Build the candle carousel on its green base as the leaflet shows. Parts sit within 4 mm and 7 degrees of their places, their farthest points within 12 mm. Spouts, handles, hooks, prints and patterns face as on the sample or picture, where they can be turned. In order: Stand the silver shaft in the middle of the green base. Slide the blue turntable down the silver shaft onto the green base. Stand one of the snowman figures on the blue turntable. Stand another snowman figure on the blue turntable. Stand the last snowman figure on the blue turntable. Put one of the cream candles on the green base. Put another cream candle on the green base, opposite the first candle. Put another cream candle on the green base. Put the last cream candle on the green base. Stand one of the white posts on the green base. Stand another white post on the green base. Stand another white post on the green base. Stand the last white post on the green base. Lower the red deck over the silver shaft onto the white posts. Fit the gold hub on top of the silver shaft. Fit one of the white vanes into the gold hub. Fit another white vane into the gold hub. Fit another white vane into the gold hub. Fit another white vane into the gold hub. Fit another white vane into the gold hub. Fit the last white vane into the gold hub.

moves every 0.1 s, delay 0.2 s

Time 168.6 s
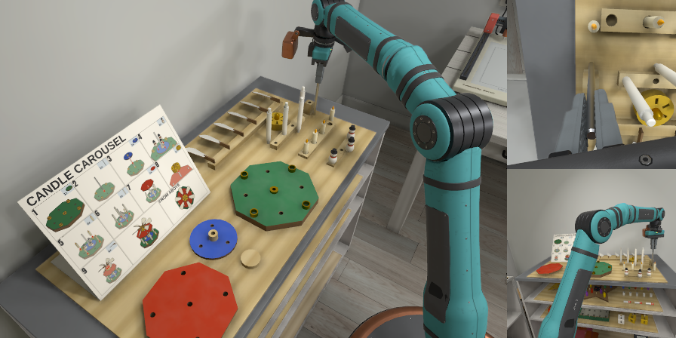C544 R558673532500600500468500405009

R499485494
R494481480
R488481463501498500500
R481483443501497500500
R476486428501496500500
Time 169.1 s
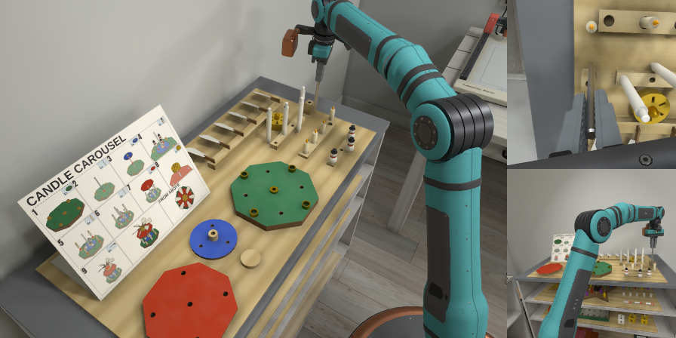C544 R558670531500600499468499405008

R472489419500495501500
R469492416500494501500
R467493415499493501500
R467493416499493500500
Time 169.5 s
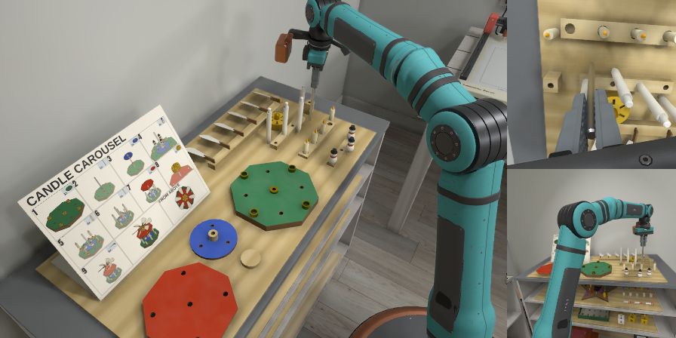C544 R551666511500600500472501404008

R466492416499493500500
R466491416500493500500
R466491416500493501500
R465491416500493501500
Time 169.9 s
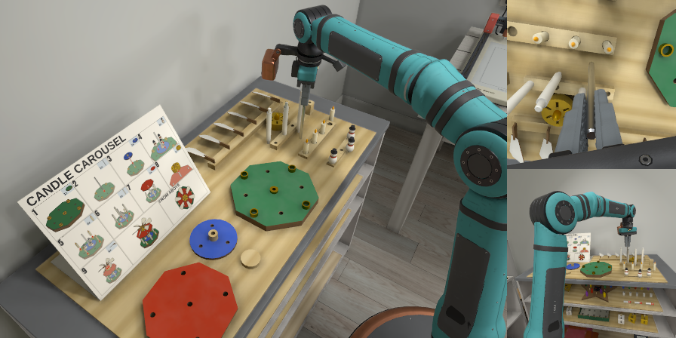C544 R540664485500600500479500402008

R465491416499493501500
R465492417499493500500
R468495423499494500500
R473499433499495500500
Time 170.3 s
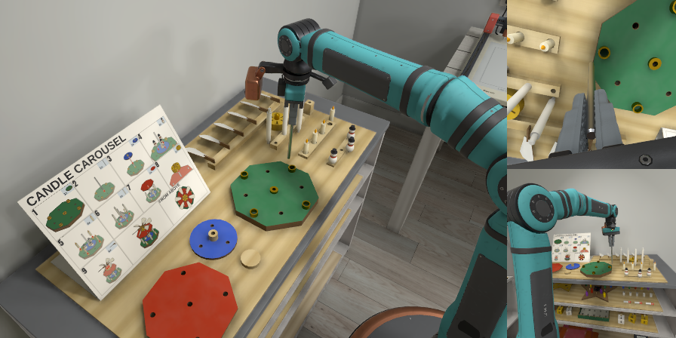C544 R529662459500600501487501401008

R481505452
R489510471
R495509487
hold
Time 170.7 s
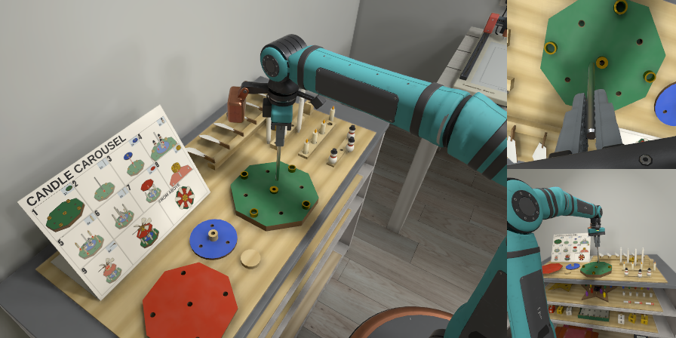C544 R520661437500600500493500400008

hold
hold
hold
hold
